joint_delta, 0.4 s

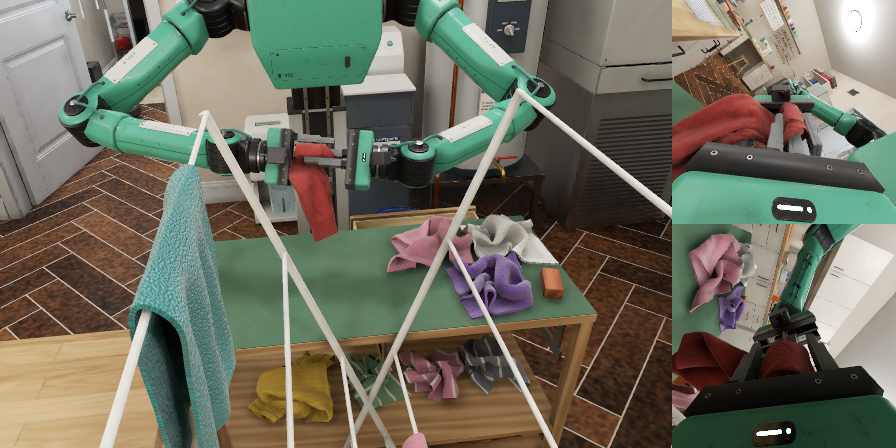R joints 47 48 -71 114 -35 16 -27, 519 -16 1075, 22 97 -6, -47 15 87, 66. L joints 54 34 -74 96 -22 44 -49, 516 -48 1084, -21 -97 6, -62 19 76, 4. Torso joints 739. Base. Camera 1498 -81 1531, -85 7 -53, 10 99 -4

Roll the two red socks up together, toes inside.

R493499509501483500474500 L527504465498538497623496 B500500500
